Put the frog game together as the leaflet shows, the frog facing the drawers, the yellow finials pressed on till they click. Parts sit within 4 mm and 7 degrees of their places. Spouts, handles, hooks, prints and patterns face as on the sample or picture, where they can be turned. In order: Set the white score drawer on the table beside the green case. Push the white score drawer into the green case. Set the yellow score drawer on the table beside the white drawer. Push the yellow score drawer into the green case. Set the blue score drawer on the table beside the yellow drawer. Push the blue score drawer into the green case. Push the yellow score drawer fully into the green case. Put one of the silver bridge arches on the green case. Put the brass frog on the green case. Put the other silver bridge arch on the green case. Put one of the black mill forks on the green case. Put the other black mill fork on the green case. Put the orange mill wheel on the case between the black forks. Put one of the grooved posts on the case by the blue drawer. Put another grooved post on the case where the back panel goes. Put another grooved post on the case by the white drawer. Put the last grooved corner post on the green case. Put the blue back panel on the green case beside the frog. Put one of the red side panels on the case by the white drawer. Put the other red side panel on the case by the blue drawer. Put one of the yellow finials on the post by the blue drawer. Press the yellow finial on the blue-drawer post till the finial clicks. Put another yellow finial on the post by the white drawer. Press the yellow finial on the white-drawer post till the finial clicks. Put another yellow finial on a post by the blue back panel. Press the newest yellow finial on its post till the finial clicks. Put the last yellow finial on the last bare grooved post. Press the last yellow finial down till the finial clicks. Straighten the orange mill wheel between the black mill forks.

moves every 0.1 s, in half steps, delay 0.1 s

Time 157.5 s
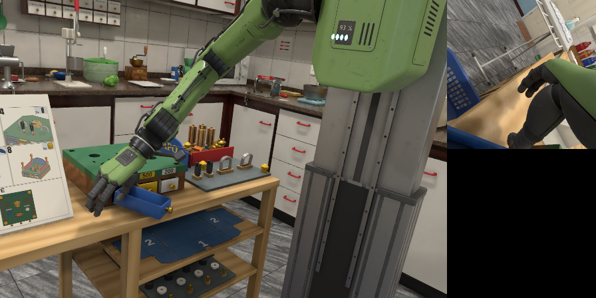C517 R444599438466594509457493410067t511506622i524589625m507589625r490540566e496514511

Rt501489499
Rt502489499
hold
Rt501491499
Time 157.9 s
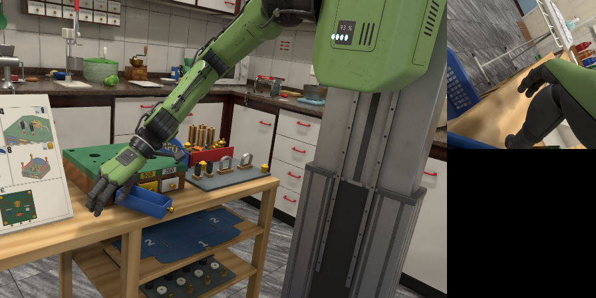C517 R444599439466594509457493410070t513503622i524589625m507589625r490540566e496514511

Rt501492499
hold
hold
hold
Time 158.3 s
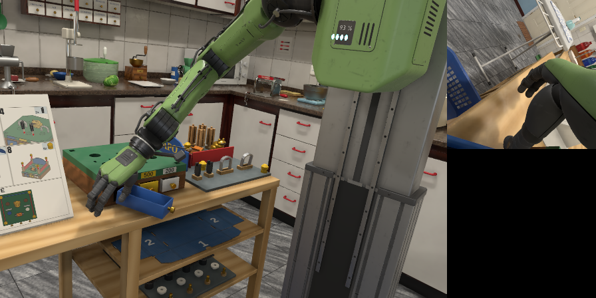C517 R444599439466594509457494410072t515501622i524589625m507589625r490540566e496514511

hold
hold
hold
hold
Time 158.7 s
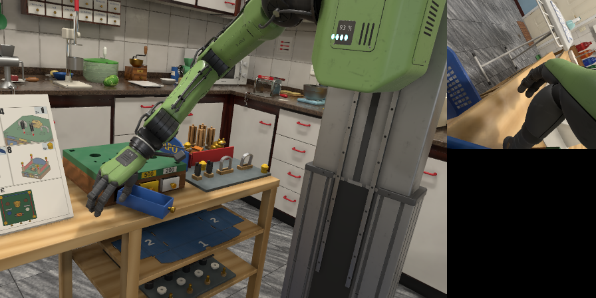C517 R444599439466594509457494410073t515500622i524589625m507589625r490540566e496514511

R503494480497504502500
R508486460495506504500
R515486457495506504500t500504501
R520494466t500509503
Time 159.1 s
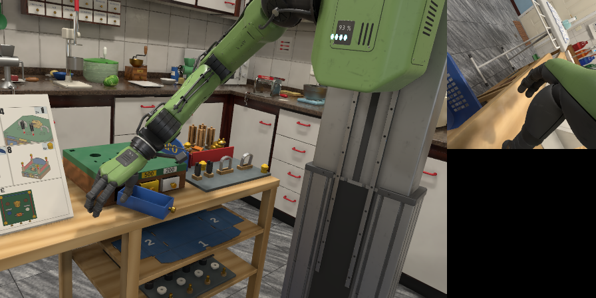C517 R445597434465593508455491411078t515496621i524589625m507589625r490540566e498517510

R528500467500504503500
R533500464
R539500459500504500500
R541500458t500501500
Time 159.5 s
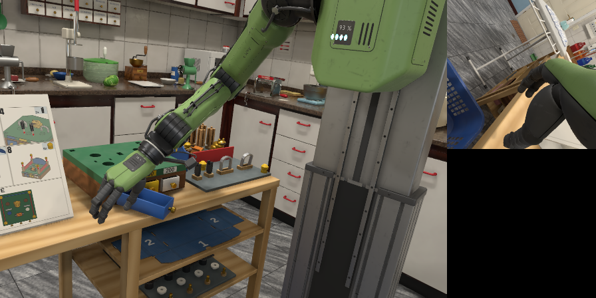C517 R451597427464593509453490412069t515504624i524589625m507589625r490540566e506527507

R538500460
R532498466502500499500
R526500474
R522500479500498500500
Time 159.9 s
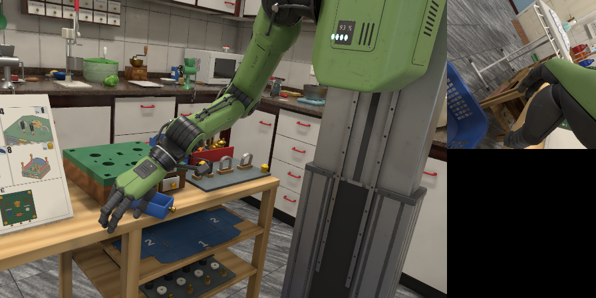C517 R458597418465593510452491413068t515505624i524589625m507589625r490540566e517537500

R513500488
R505500496
hold
hold
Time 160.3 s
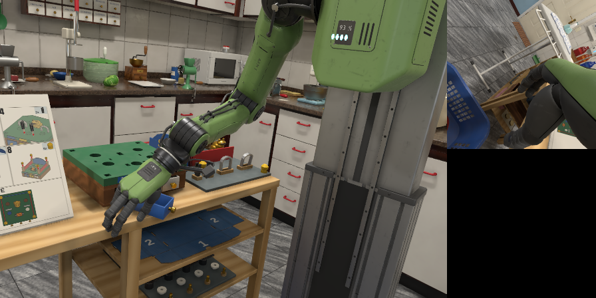C517 R461597416465593510453491412068t515505624i524589625m507589625r490540566e521540497

hold
R509506509504494502500
R516512518508488504500
R522516526511484505500
